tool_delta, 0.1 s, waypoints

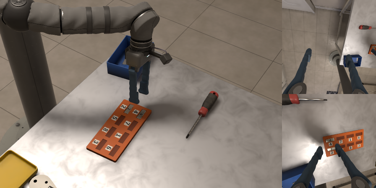R -22 1013 961, -5 97 -24, -47 -24 -85, 46. L 242 784 1292, 0 100 0, -61 0 -79, 124. Camera 1886, -1 73 69, 100 2 0

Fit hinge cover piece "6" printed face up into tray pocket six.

R474479475507497498500 L500500500
